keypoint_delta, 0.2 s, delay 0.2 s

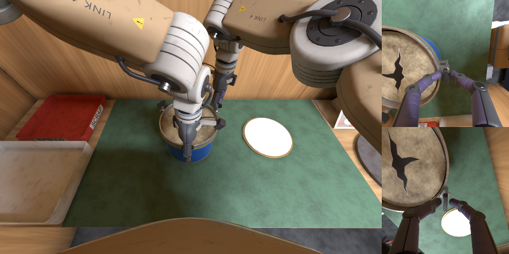R 100 401 404, 0 100 0, 49 0 87, 15, tips 0 -16 146, 0 15 147. L -6 403 225, 0 100 0, -8 0 -100, 15, tips 0 16 146, 0 -15 146. Base. Head 0 53. Camera 580, 0 80 59, 100 0 0

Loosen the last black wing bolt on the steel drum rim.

R500502501510500510490500487t500507500i500491500 L498498498504501514496501485t500491500i500507501 B500500500 E501500
